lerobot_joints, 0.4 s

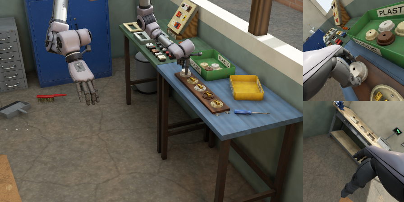R joints 25 25 93 25 -81 1, 592 -424 1086, 0 0 -100, 100 0 0, 96, tips 15 -12 123, 26 105 124, 5 106 125, -16 106 122, -40 102 103. L joints -11 8 86 -13 -106 145, 221 409 809, 0 0 -100, 83 -56 0, 48, tips 15 -14 124, 23 -78 126, 5 -76 125, -12 -43 56, -28 -40 50. Torso joints 607. Base. Camera 1799 -988 1820, -70 51 -50, 59 81 0
{"right_j1.pos": 25.3, "right_j2.pos": 25.3, "right_j3.pos": 92.7, "right_j4.pos": 25.1, "right_j5.pos": -80.7, "right_j6.pos": 1.1, "right_grip.pos": 100, "right_thumb_x.pos": 15.0, "right_thumb_y.pos": -12.1, "right_thumb_z.pos": 123.1, "right_index_x.pos": 25.9, "right_index_y.pos": 105.4, "right_index_z.pos": 124.4, "right_middle_x.pos": 5.0, "right_middle_y.pos": 106.3, "right_middle_z.pos": 125.3, "right_ring_x.pos": -16.1, "right_ring_y.pos": 106.2, "right_ring_z.pos": 121.7, "right_little_x.pos": -39.7, "right_little_y.pos": 102.0, "right_little_z.pos": 103.2, "left_j1.pos": -11.2, "left_j2.pos": 8.1, "left_j3.pos": 86.4, "left_j4.pos": -12.8, "left_j5.pos": -106.3, "left_j6.pos": 145.3, "left_grip.pos": 50, "left_thumb_x.pos": 14.8, "left_thumb_y.pos": -14.1, "left_thumb_z.pos": 124.3, "left_index_x.pos": 23.2, "left_index_y.pos": -77.5, "left_index_z.pos": 125.5, "left_middle_x.pos": 5.0, "left_middle_y.pos": -76.2, "left_middle_z.pos": 124.8, "left_ring_x.pos": -11.8, "left_ring_y.pos": -42.6, "left_ring_z.pos": 55.6, "left_little_x.pos": -27.8, "left_little_y.pos": -40.2, "left_little_z.pos": 50.5, "t1.pos": 607.2, "forward.pos": 0.0, "left.pos": 0.0, "turn_left.pos": 0.0}

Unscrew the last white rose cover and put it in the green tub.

{"right_j1.pos": 25.3, "right_j2.pos": 25.3, "right_j3.pos": 92.7, "right_j4.pos": 25.0, "right_j5.pos": -80.7, "right_j6.pos": 1.1, "right_grip.pos": 100, "right_thumb_x.pos": 15.0, "right_thumb_y.pos": -12.0, "right_thumb_z.pos": 123.1, "right_index_x.pos": 25.9, "right_index_y.pos": 105.4, "right_index_z.pos": 124.4, "right_middle_x.pos": 5.0, "right_middle_y.pos": 106.3, "right_middle_z.pos": 125.3, "right_ring_x.pos": -16.1, "right_ring_y.pos": 106.2, "right_ring_z.pos": 121.8, "right_little_x.pos": -39.7, "right_little_y.pos": 102.0, "right_little_z.pos": 103.2, "left_j1.pos": -23.2, "left_j2.pos": 5.0, "left_j3.pos": 93.2, "left_j4.pos": -31.9, "left_j5.pos": -80.3, "left_j6.pos": 110.1, "left_grip.pos": 67, "left_thumb_x.pos": 14.8, "left_thumb_y.pos": -8.2, "left_thumb_z.pos": 124.3, "left_index_x.pos": 24.3, "left_index_y.pos": -86.5, "left_index_z.pos": 125.5, "left_middle_x.pos": 5.0, "left_middle_y.pos": -88.4, "left_middle_z.pos": 125.0, "left_ring_x.pos": -11.7, "left_ring_y.pos": -40.2, "left_ring_z.pos": 63.5, "left_little_x.pos": -26.7, "left_little_y.pos": -37.9, "left_little_z.pos": 57.2, "t1.pos": 607.3, "forward.pos": 0.0, "left.pos": 0.0, "turn_left.pos": 0.0}
